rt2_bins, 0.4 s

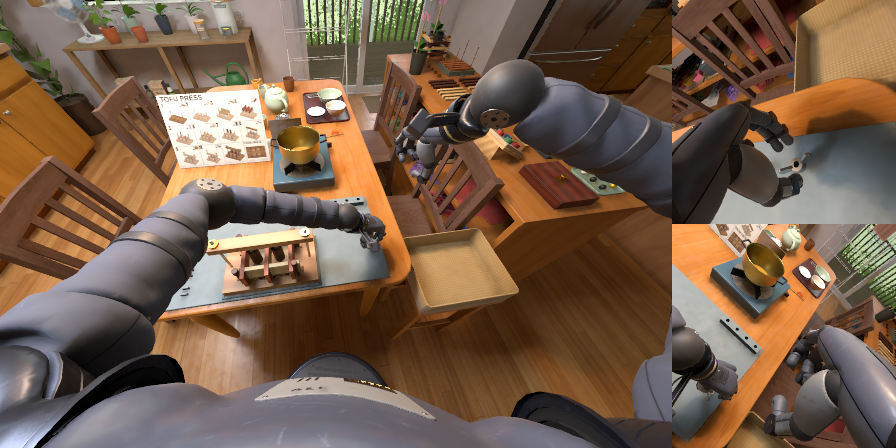R 518 -119 378, 0 0 -100, 90 43 0, 22, tips 17 21 106, 17 73 108, 6 44 74, -10 40 66, -21 39 60. L 537 -79 49, 0 0 -100, -63 78 0, 34, tips 15 -22 124, 24 -71 125, 6 -72 125, -10 -40 66, -22 -40 59. Base. Camera 123 6 702, 59 5 -81, 8 -100 0

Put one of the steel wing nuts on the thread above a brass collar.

0 128 128 128 128 128 128 196 128 128 128 128 128 128 128 128 128 128 128 128 128 128 128 128 128 126 128 128 128 164 128 128 128 128 128 128 128 129 128 128 128 128 128 128 128 128 128 128
